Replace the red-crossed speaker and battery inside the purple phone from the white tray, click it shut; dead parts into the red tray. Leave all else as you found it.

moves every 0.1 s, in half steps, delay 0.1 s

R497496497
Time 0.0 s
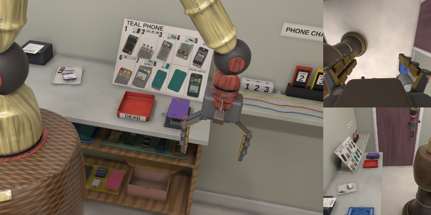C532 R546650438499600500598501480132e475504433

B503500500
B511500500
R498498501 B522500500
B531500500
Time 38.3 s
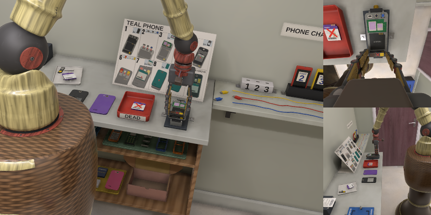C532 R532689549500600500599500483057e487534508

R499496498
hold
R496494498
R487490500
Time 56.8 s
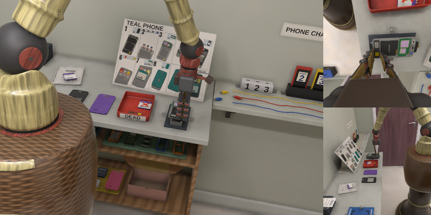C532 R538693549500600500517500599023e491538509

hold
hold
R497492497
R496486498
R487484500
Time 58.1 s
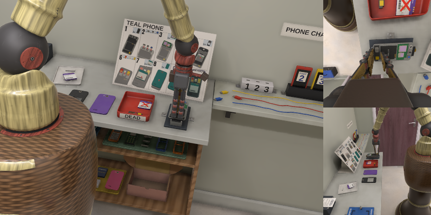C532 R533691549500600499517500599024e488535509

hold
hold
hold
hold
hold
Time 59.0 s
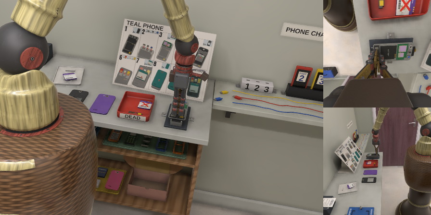C532 R533691549500600499517501599000e488536509

R497518500
R497520500
R499524498
R499528498
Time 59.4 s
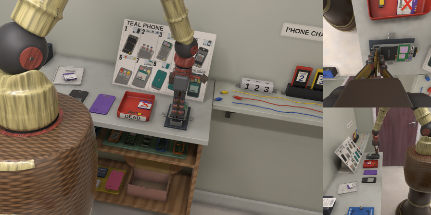C532 R533693549500600500517500599000e489538510

hold
hold
R496514498
R490496503503502500540
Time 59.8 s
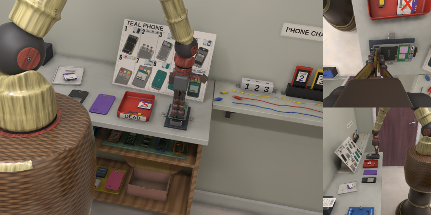C532 R533693549500600499517501599000e489538510

R467474517503508500540
R439452534502512499540
R414450545502518499540
R400468552500522500540
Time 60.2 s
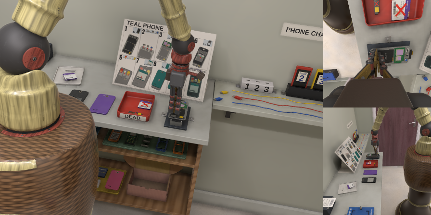C532 R526688555500600500523500597000e481531512

R396490557498524501540
R399496563501522502540
R400498562501522502540
R399496560501524502540
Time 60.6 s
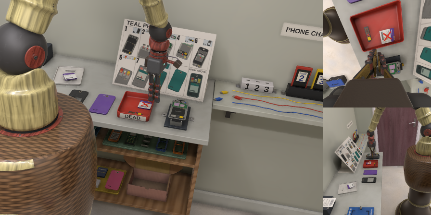C532 R503686569501600500541500591014e469530519

R396496560501524502540
R396496560501522502540
R397496562501522502533
R399496563501524502500
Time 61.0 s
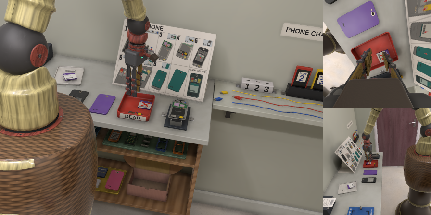C532 R482686581501600499555500583049e457530526

R397498562501524502500
R397498562500522503500
R399496560503522503500
R400496562503524503500
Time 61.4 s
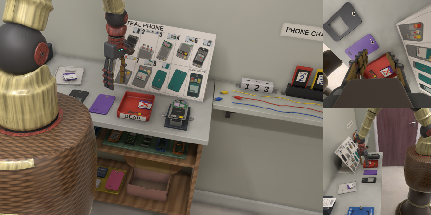C532 R464686593501600499567500575064e445532533

R399498560501524502500
R400496562501522502500
R400498559500522503500
R402496561500522503500
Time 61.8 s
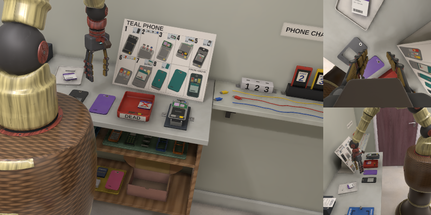C532 R443686606501600499578500563064e433537539

R402498561501524502500
R403502559501524502500
R409514554501522502500
R420526548501518502500
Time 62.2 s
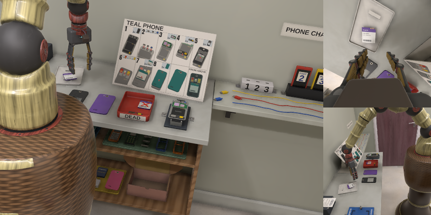C532 R421687620501600499588500547064e422544545

R448534529501512502500
R476532512
R498518501
hold
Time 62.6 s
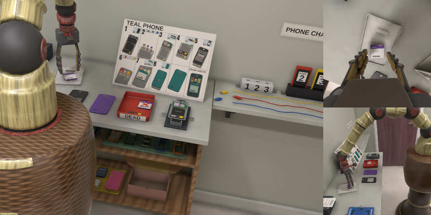C532 R413694625500600499591500542064e418551549

hold
R500496497501500502500
hold
hold
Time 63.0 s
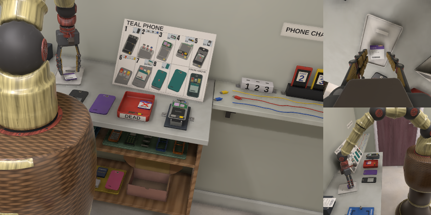C532 R413694625500600499591501542064e418551549

R503504497
R503512497503500500500
R503516497
R500514497503500500482
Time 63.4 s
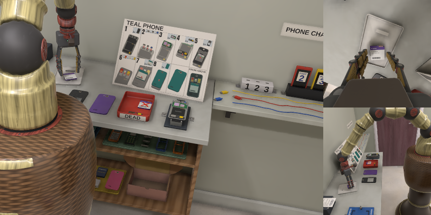C532 R414696625500600500591500542064e418552550

R500512497500500500500
R500510497
R502506499
hold
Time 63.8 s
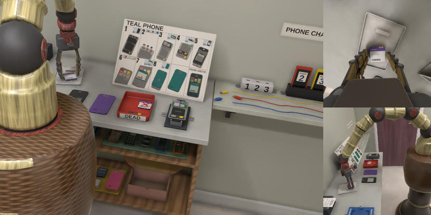C532 R413699625500600500591500542060e418555550

hold
hold
hold
R500496497500500500491
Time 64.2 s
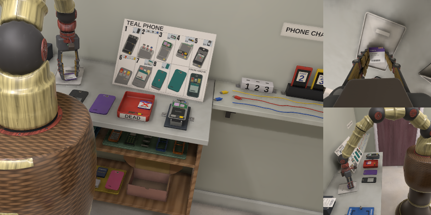C532 R413700625500600500591500542051e418555550

hold
hold
R503494497
hold
hold
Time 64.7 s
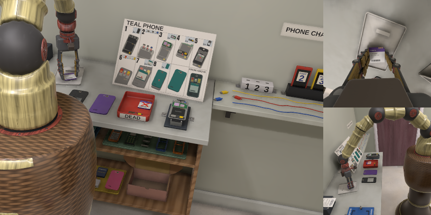C532 R413699625500600500591500542051e418554550

hold
R502494499
hold
hold
hold
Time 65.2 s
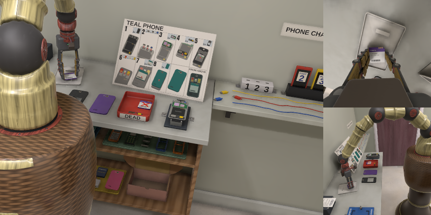C532 R414699625500600500591500542051e418554550

R505482496
R508466493
R527442485501504502500
R547432472500506500500
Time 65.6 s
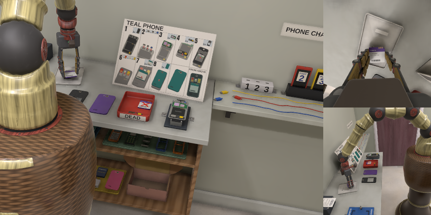C532 R417692623499600501591500540051e420549548

R575442459500510500500
R593464449499512498500
R602486444498514501500
R603494445497514500500
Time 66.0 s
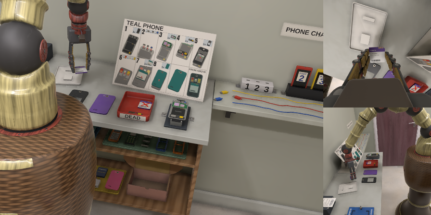C532 R435685613499600501595501532051e429539542

R603498445499516498500
R602496444499516498500
R604496443499514498500
R604496443499514498500
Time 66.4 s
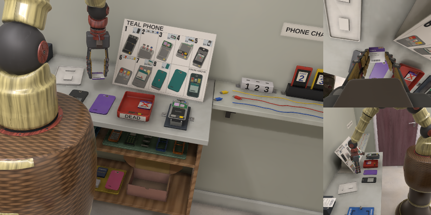C532 R453685604499600500597501523051e441535537

R604498443499514498500
R605496444502514499500
R605496444499514498500
R605498444499516498500
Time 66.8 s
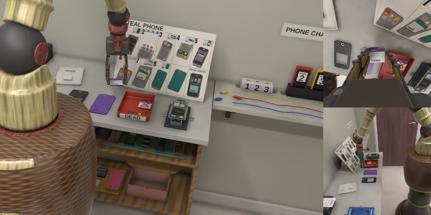C532 R475685592499600501599501514051e453533531

R602498444499516498500
R602498444500514497500
R602496444500514497500
R602496444499514498500
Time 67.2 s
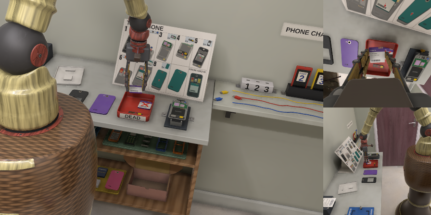C532 R496686581500600501600500503051e465532525

R602496444499514498500
R602498444499514498500
R601498445499516498500
R601498445499516498500
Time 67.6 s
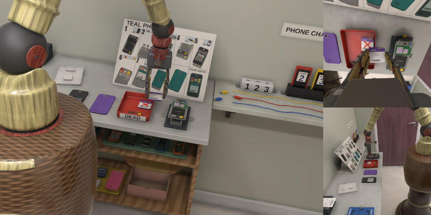C532 R517686569499600500600501492051e477534518

R595504448500514497500
R584512454500512497500
R556520467
R530522482499504498500
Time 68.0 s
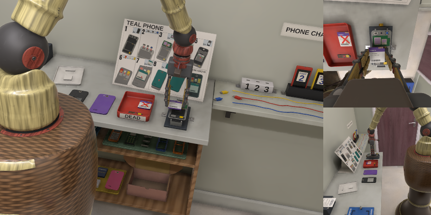C532 R534689560499600500599501484051e487537513

R508516493
hold
hold
hold
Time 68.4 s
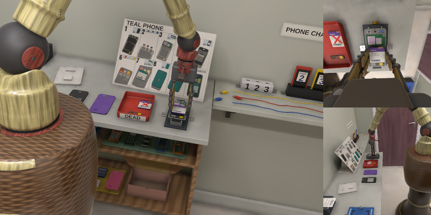C532 R535691560500600500599500483051e488539514

hold
hold
R496496498
R492498499
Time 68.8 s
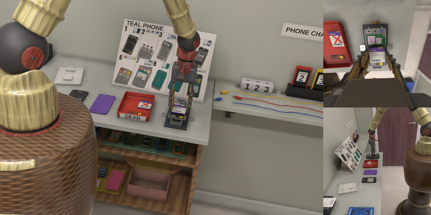C532 R535691560500600500599500483051e488539514

hold
hold
hold
R499500498
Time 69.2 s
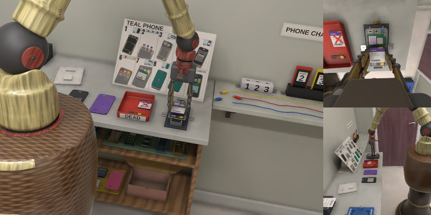C532 R535691560500600500599500483051e488539514

R499506498
R497508500
R497506500
R496502498
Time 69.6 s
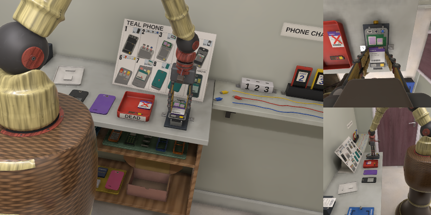C532 R535693560500600500599500483051e488541514

R496502498502500499500
hold
hold
R496500498502500499510
R496498498
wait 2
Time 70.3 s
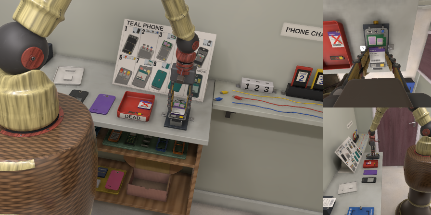C532 R535693560500600500599500483051e488541514

hold
hold
hold
hold
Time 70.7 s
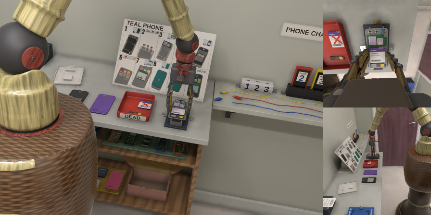C532 R534693560500600500599500483061e488540514

R494484500
R484472500500500500524
R458462507
R427464510
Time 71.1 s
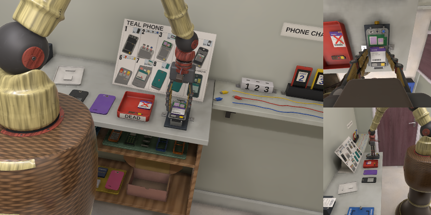C532 R533690560500600501599500483061e485537514

R404472517
R392484519
R388494520
R389496521
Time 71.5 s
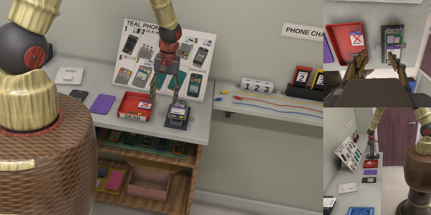C532 R513686564501600500599499483079e473530516

R389498519
R389498519
R389496519
R389496521
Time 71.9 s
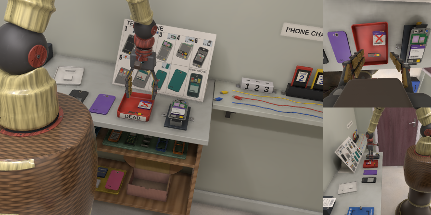C532 R488686569501600500599499483085e461527520

R388498520
R388498520
R391496520
R391496520
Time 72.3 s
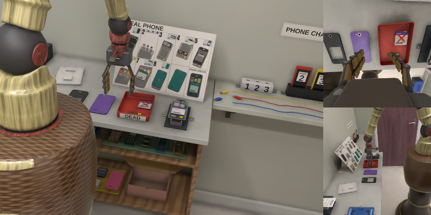C532 R466686574501600500599499483085e448526523

R391496520
R391498520
R391504520501500504500
R395514519
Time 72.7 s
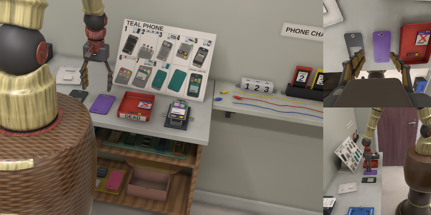C532 R446686578502600500599498483085e435526526

R411534516
R434550512
R463552506
R487538503
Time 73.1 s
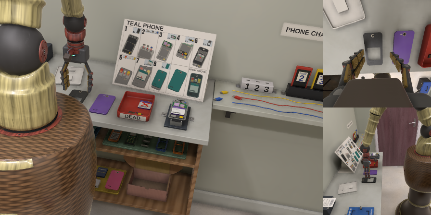C532 R429694581501600500599499483085e427533532

R499518498
hold
hold
hold
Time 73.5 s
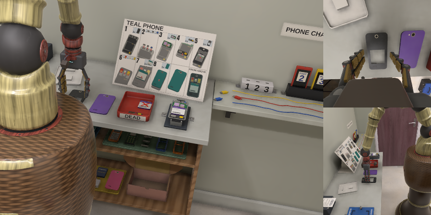C532 R428698581500600500599500483085e427534533

hold
hold
R504496499
R506496498
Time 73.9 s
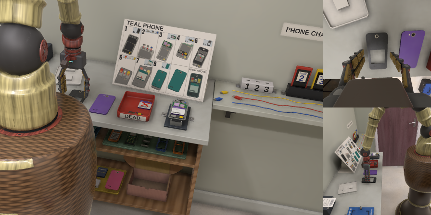C532 R428698582500600500599500483085e427535534

hold
R503498497
hold
hold
R500504497
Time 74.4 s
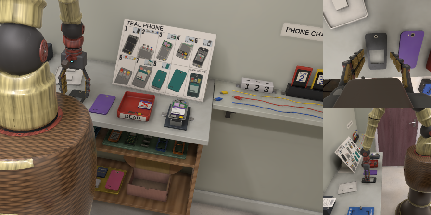C532 R429698582500600500599500483085e427535534

R500510497499498498500
R500514497
R500514497498500501481
R502512496
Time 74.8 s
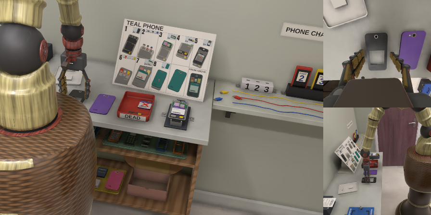C532 R429700582501600499599499484085e427537535

R503508497500500500500
R502504499
R500500497
hold
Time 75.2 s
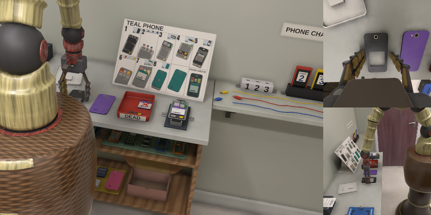C532 R429703582500600499599500484079e427539536

hold
hold
hold
hold
R500496497500500500490
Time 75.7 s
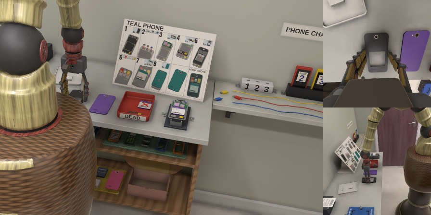C532 R429703581500600499599500484072e427538536

hold
hold
hold
hold
hold
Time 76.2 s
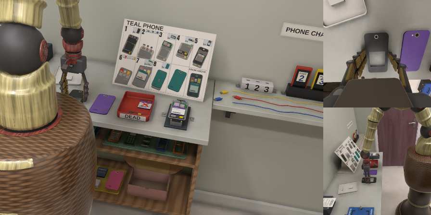C532 R429702581500600499599499484072e427538536

hold
R503482497
R507466496
R520438496
R538422491
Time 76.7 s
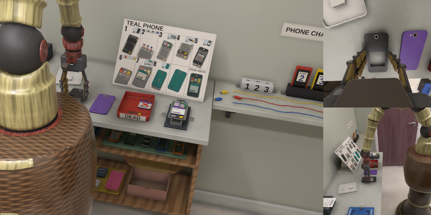C532 R430697581500600499599499484072e428534533

R566428488
R592450481
R609474480
R613490482
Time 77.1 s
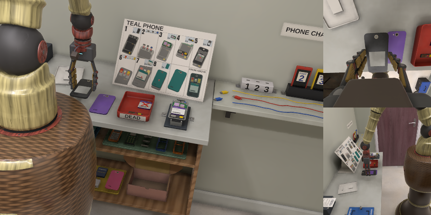C532 R444686579500600499599500484072e438526526

R615498480
R615498480
R614496479
R614498479
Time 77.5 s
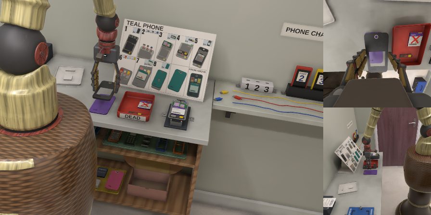C532 R467686575499600499599501484072e451526523

R615498480
R615498480
R615498480500502497500
R614498479
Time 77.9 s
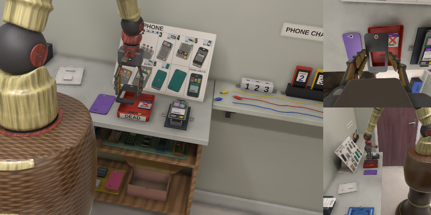C532 R490685571499600499599501484072e464529520

R612498480
R612498480
R612498480
R611500481
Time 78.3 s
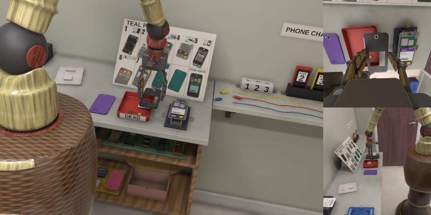C532 R513686567499600500599501483072e476533517

R603508482
R591518483
R562524489
R530524492
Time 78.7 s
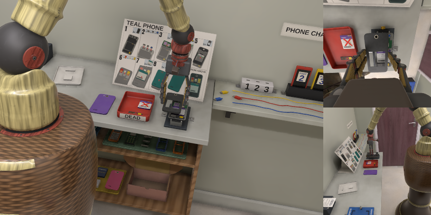C532 R534689564499600499599501483072e487540515

R507514496
R499502498502500499500
hold
hold
